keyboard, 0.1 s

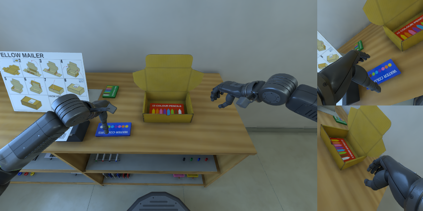R 257 433 398, -9 98 15, -49 -18 86, 26, tips 15 26 124, 21 67 125, 4 68 126, -12 68 121, -28 70 109. L -214 483 341, 7 100 0, 2 0 -100, 96, tips 15 12 123, 22 -105 124, 4 -106 125, -12 -107 122, -28 -101 104. Base. Head 0 47. Camera 571, 0 75 66, 100 0 0

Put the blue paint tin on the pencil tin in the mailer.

L> f1
